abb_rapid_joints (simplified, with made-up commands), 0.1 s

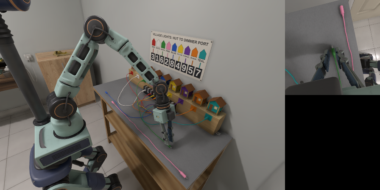R joints -4 31 -40 112 5 31 49, 431 -312 47, 3 -35 -94, -99 -11 1, 21. Torso joints 281. Base. Camera 51 -600 598, 49 69 -53, 82 -57 2
MoveAbsJ [-3.6,31.4,-39.9,112.0,5.4,31.0,49.4], v10, fine, tool0;
g_MoveTo 20.9;
Set_torso [280.6];
Set_base [0.0,0.0,0.0];

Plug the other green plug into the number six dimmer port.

MoveAbsJ [-3.0,32.8,-38.6,113.3,6.2,28.1,48.9], v150, fine, tool0;
